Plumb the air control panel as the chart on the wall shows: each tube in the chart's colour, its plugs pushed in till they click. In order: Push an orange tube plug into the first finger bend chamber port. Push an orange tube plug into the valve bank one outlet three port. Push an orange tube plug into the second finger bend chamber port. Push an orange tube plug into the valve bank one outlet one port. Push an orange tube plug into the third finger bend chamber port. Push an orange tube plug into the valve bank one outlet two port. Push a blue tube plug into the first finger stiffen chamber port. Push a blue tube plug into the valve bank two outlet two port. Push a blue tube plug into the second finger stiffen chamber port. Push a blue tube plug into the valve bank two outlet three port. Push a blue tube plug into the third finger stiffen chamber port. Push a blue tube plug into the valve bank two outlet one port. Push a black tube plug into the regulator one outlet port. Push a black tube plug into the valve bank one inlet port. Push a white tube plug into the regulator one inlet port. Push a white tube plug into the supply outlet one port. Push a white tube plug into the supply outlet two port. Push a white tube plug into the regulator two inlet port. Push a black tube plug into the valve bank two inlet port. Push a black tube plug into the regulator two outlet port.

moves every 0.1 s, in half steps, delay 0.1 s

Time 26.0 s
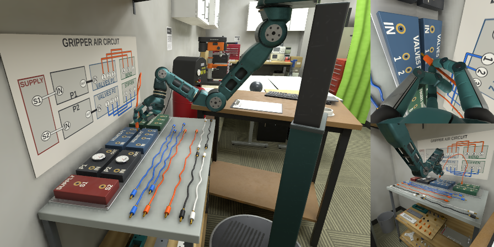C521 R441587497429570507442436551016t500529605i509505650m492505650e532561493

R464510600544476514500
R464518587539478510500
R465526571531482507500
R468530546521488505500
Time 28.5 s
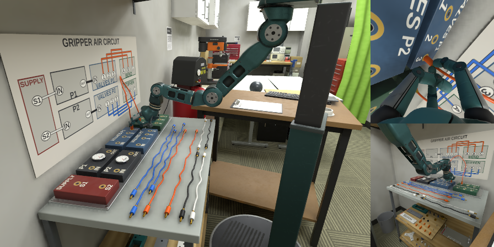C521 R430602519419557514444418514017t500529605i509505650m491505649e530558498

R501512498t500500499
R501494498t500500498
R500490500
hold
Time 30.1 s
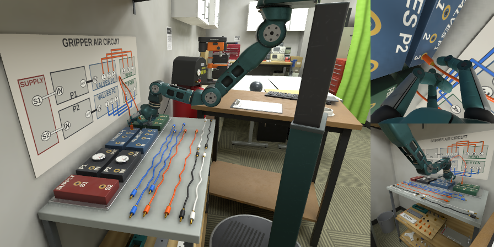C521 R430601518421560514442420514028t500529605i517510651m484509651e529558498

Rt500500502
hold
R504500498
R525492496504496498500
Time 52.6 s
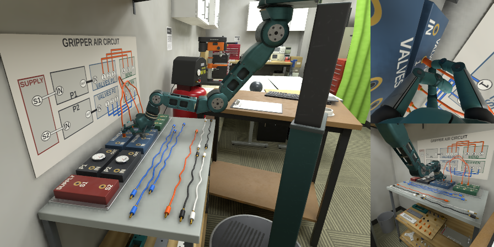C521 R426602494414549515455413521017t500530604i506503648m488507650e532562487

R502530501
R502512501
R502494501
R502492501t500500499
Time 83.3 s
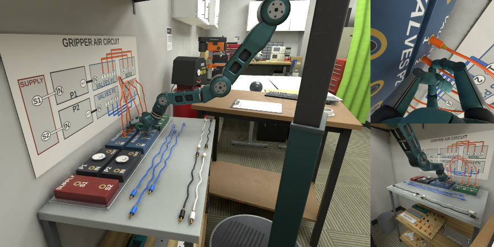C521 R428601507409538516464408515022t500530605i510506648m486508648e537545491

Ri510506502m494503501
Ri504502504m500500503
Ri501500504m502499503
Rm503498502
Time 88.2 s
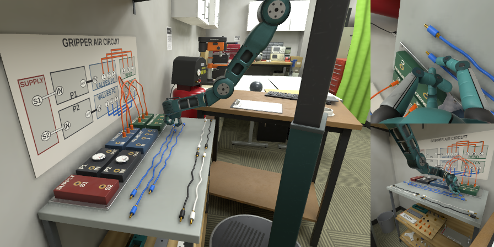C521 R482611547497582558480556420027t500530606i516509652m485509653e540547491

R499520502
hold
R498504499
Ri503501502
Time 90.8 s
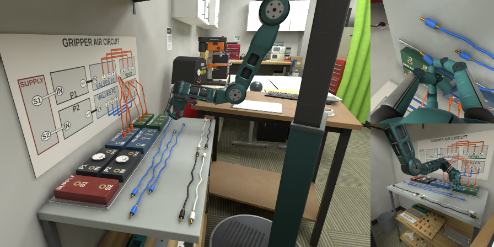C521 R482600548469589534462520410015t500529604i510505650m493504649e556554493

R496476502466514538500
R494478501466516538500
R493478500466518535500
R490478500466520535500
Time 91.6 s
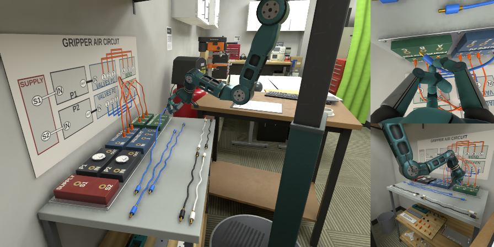C521 R477590546428569506447450432015t500529604i509505650m493504649e564555497

R477494494464528526500
R476498493464530524500
R472502491464530524500
R472506488465532522500
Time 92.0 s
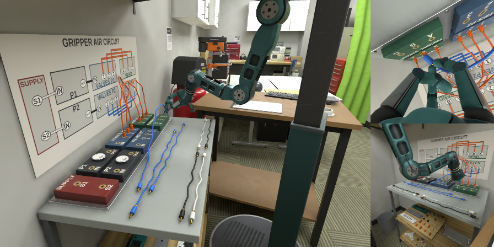C521 R472588545417556506447425460015t500529604i509505650m493504649e564555498

R470508487463532521500
R466514489466528518500
R462522491471524517500
R465526495480518511500
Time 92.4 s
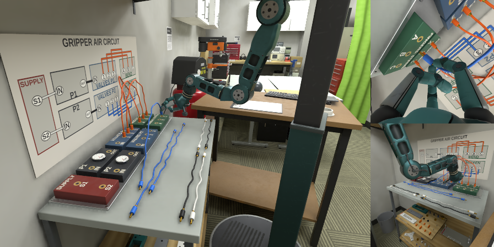C521 R466590543412547512452413488015t500529604i509505650m493504649e563555498

R470528498488510506500
R483520500
R494508501
R500500500
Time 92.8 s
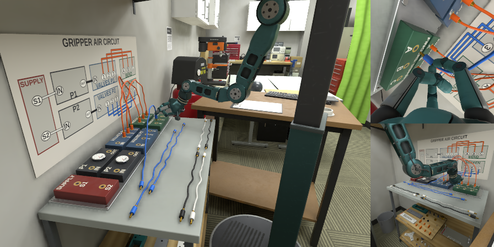C521 R459595542411543515457410501015t500529604i509505650m493504649e560554499

hold
hold
hold
R502508501499502502500
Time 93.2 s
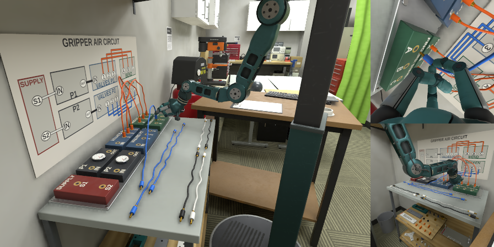C521 R459595542411543515457410501015t500529604i509505650m493504649e560554499

R503514500
R503516500499502502500
R500514500
R500516500
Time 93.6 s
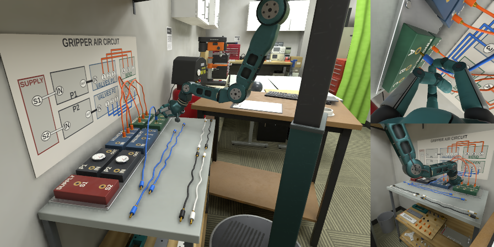C521 R460598542411542516458409502015t500529604i509505650m493504649e560554499

R500516500
R500520500
R503526500498500499500
R503532500
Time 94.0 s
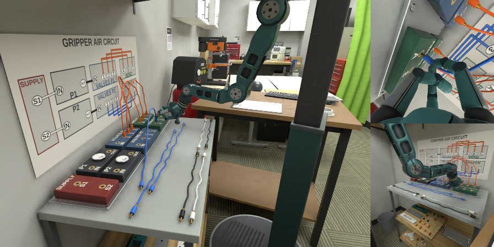C521 R459600542410541516459409502015t500529604i509505650m493504649e560554499

R503534500
R504538498
R502542497
R500534497
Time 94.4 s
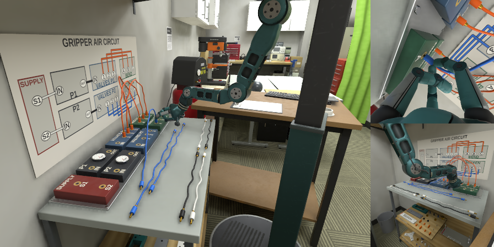C521 R460603543409539516461408502016t500529604i511506651m493504649e559554500

R500530497
R500512497
R500494497
R500490497
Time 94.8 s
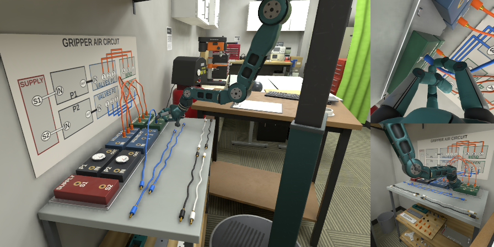C521 R460602543410540516460408502016t500529604i511506651m493504649e560554499

Rt500500501
hold
hold
Rt500501502i506504500m497502499
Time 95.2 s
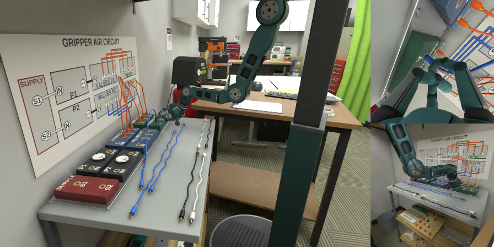C521 R460602542411542516458410503015t500529605i510505650m494504649e560554499

Ri509505499m491505499
Ri509505499
Rt500500499i509505500m488507502
Rt500499498i502501502m495503503
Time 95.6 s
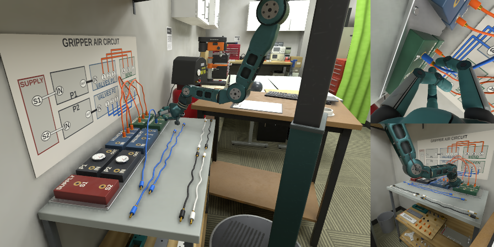C521 R460601542411542516458409503025t500530607i516509649m488507648e560554499

Ri498499503m499501504
Rm502499503
Ri497498501
Rt500501501
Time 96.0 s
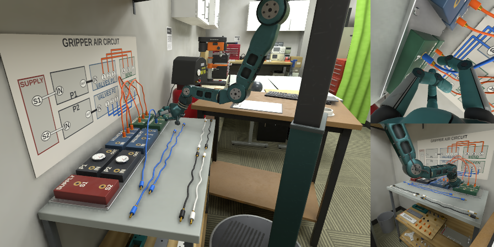C521 R460601542411542516458409503029t500529605i517510652m483510652e560554499

hold
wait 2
R499498502
Re500512500
Re501524498
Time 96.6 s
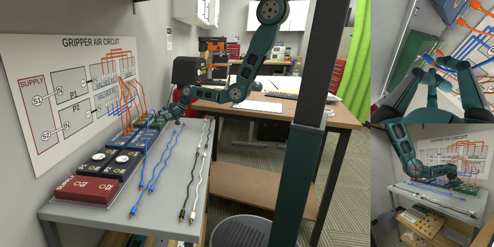C521 R460601542411542516458409503028t500530606i516509652m484509652e560554499

Re503532500
Re501534498
Re500538500
Re500542500
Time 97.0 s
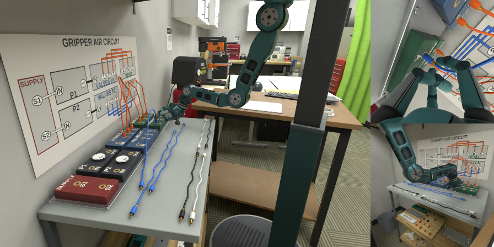C521 R460601542411542516458409503028t500530606i516509652m484509652e560562499

Re499542502
Re496540502
Re496536502
R500500500e496534502
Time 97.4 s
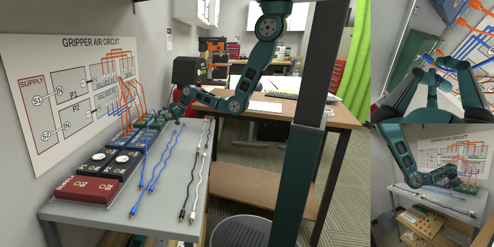C521 R460601542411542516458409503028t500530606i516509652m484509652e560568499

Re496528502
R500502500e496522502
Re497514500
hold
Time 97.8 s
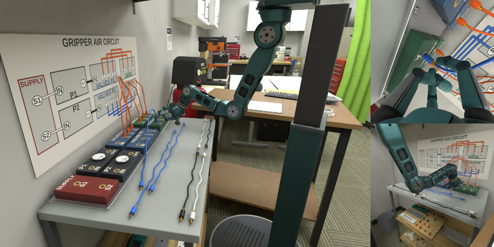C521 R460601542411542516458409503028t500530606i516509652m484509652e559575500

hold
R502500497
R521494488497502498500
R537488472491504496500
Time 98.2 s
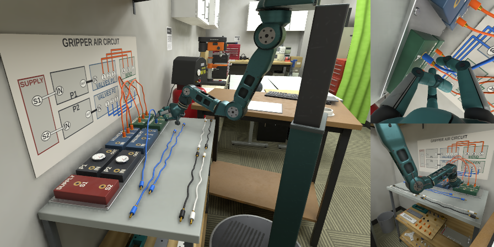C521 R460601542411542516458409503028t500530606i516509652m484509652e559575500

R544488438479514492500
R540492404469522488500
R531496385463526484500
R523502380461528482500
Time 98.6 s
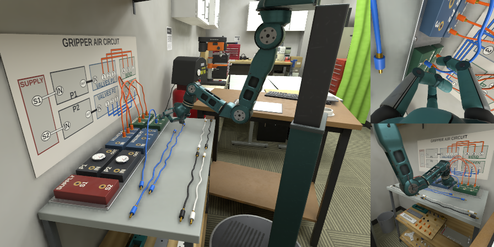C521 R469599527416551518453415523028t500530606i516509652m484509652e565577495

R518504381458528483500
R515504381458528483500
R511502383457528482500
R507502385458526480500
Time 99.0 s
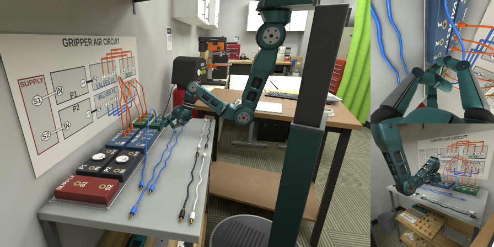C521 R474600499429568517453435560028t500530606i516509652m484509652e565578489

R499500390459524479500
R491498394458524476500
R487496396459524471500
R485496399460522470500
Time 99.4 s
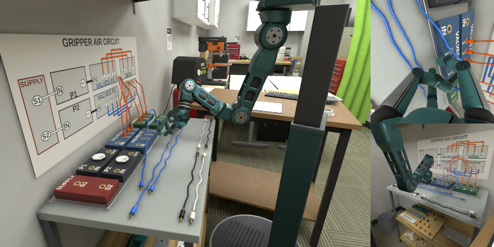C521 R474600479442581509456460581028t500530606i516509652m484509652e560577487

R481496399460520470500
R478496399460520470500
R474498401461522468500
R470502403461522468500
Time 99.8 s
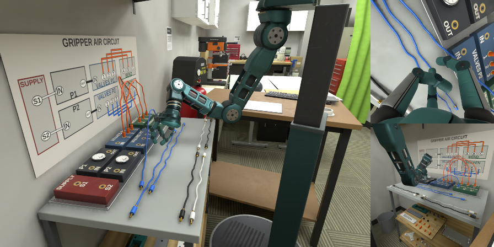C521 R470600455465593491467497594028t500530606i516509652m484509652e545571482

R467504404461520468500
R467504404461520468500
R466504405461520468500
R467504408463520469500
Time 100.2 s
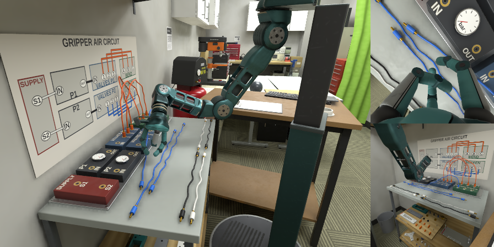C521 R465601437483594472481525595028t500530606i516509652m484509652e537567479

R470508418466520472500
R474516428471518475500
R484526450480512483500
R491530471489508492500
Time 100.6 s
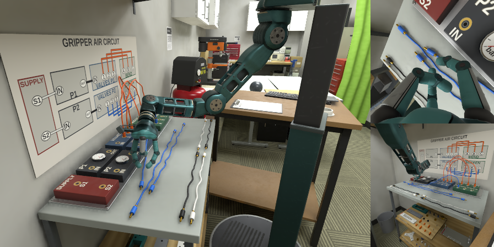C521 R460604419498588452502548588028t500530606i516509652m484509652e526558475

R496520488
hold
hold
hold
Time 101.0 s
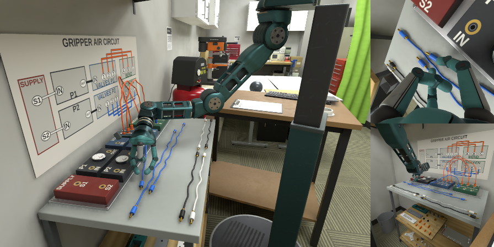C521 R460606417498587451504549587028t500530606i516509652m484509652e526558474

R499516502489498509500
R500530503480496515500
R502534501485498511500
R498528496494500505500
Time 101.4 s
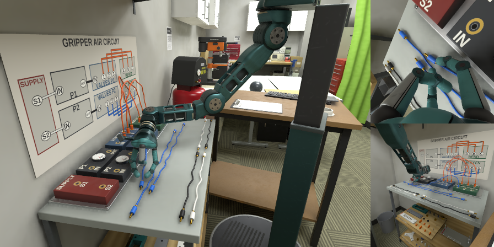C521 R460610417493582443499557582028t500530606i516509652m484509652e527559475

R498524496
R498518499
R500510500
hold
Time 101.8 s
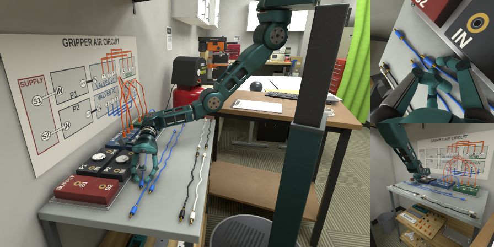C521 R459614417492581442498558581027t500530606i516509652m485509652e525557475

R499504502m498501502
Rm497502502
Rt500500501m496502503
Ri491495501m497502502
Ri483490491m507496501
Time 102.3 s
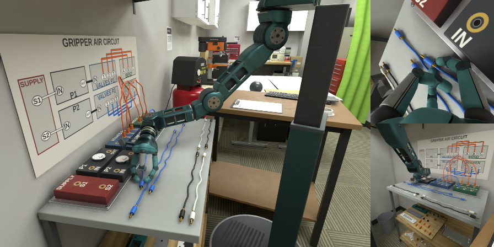C521 R459614417492581442498558581027t500530606i516509652m486508652e525557475

Ri482489489m519489489
Ri486492490
Ri483490486
Rm513492490
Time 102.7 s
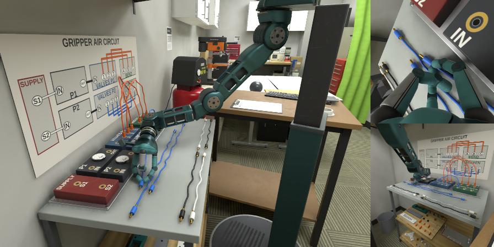C521 R459615417492581442498558582016t500530607i507504649m491505651e525557475

hold
Rt500499498m513493491
hold
hold
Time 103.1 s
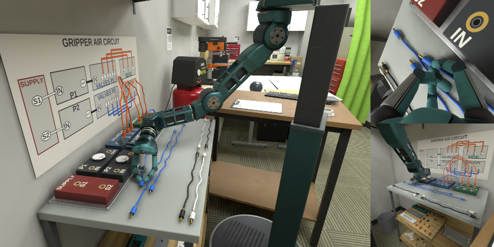C521 R459615417492581442498558582015t500529605i506504649m490506650e525557475

hold
hold
R499474502500498503500
R500448507505494506500
R508440527520488517500
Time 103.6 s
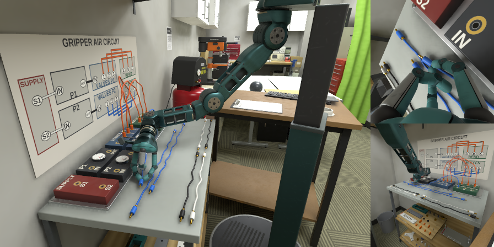C521 R459612417492581443497557582015t500529605i506504649m490506650e526558475

R516446550532484527500
R517458566539482532500
R513468572540482533500
R507476578542480534500
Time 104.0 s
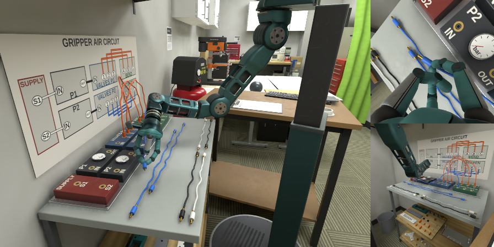C521 R461601428480590461478535591015t500529605i506504649m490506650e533564477

R502478582543478533500
R499478582541478531500
R500480580540478533500
R500484580540478533500
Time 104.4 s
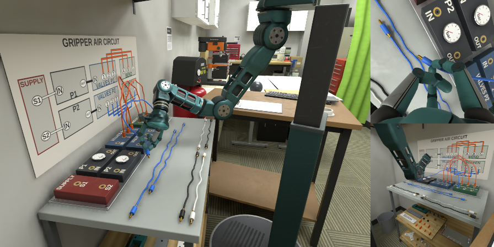C521 R461596448459590486458495591015t500529605i506504649m490506650e538568480

R501486579540480533500
R501486579541480531500
R501486579543480533500
R500484580543480530500
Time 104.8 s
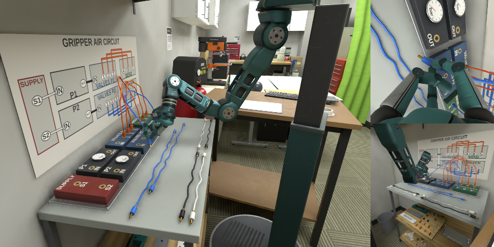C521 R461593463441581502451463579015t500529605i506504649m490506650e543570482

R500486580544478528500
R496488583544478528500
R495492584543478530500
R491496586541478531500
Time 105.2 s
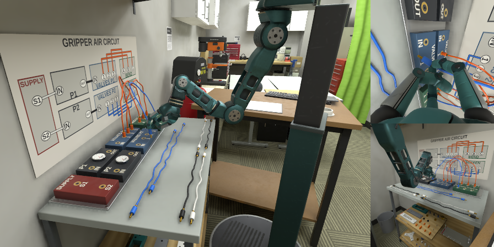C521 R460590481424564513452431555015t500529605i506504649m490506650e551574484

R489502582541480531500
R484514575539482528500
R480522564533486523500
R476530544523490516500
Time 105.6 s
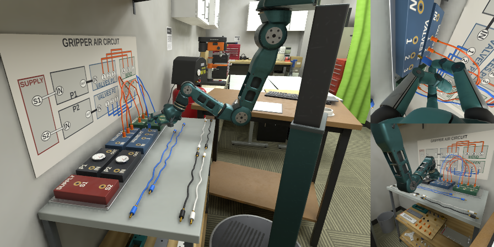C521 R456591498411542516462411525015t500529605i506504649m490506650e561577487

R477530523511496508500
R485520507
R493506503500500503500
hold
